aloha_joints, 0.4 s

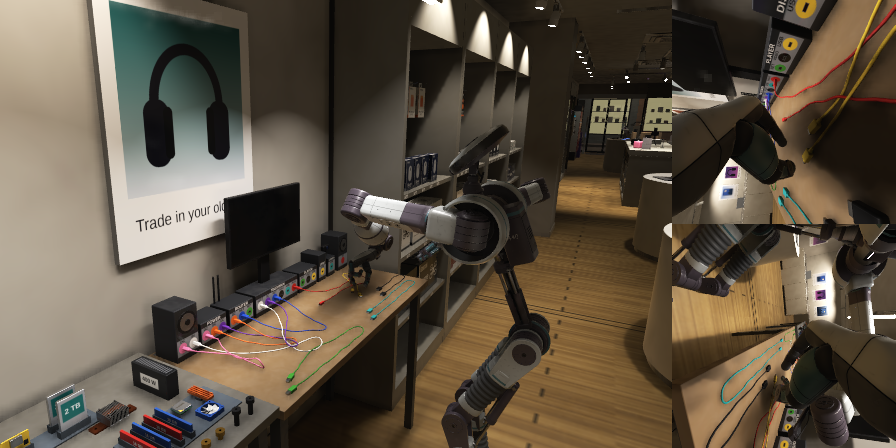R joints 98 104 -101 129 149 -47 -151, 417 -341 138, 61 44 -66, -50 86 11, 16, tips 21 33 153, 23 84 155, 9 54 92. L joints 117 -7 -124 84 86 -115 113, 601 -51 61, -37 61 -70, -78 -61 -11, 16, tips 21 -33 153, 23 -83 155, 8 -54 93. Torso joints 486. Base. Camera -318 1760 835, 49 -84 -24, -86 -50 1
[2.038, -0.124, -2.163, 1.471, 1.494, -2.013, 1.975, 0.13, 0.021, -0.033, 0.153, 0.023, -0.083, 0.155, 0.008, -0.054, 0.093, 1.706, 1.822, -1.759, 2.248, 2.594, -0.820, -2.634, 0.13, 0.021, 0.033, 0.153, 0.023, 0.084, 0.155, 0.009, 0.054, 0.092, 0.486, 0.000, 0.000, 0.000]

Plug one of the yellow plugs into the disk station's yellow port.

[1.976, -0.166, -2.215, 1.391, 1.480, -2.006, 1.937, 0.12, 0.022, -0.033, 0.153, 0.023, -0.084, 0.155, 0.008, -0.055, 0.093, 1.706, 1.822, -1.760, 2.247, 2.596, -0.821, -2.637, 0.14, 0.021, 0.032, 0.153, 0.023, 0.084, 0.155, 0.009, 0.054, 0.093, 0.486, 0.000, 0.000, 0.000]
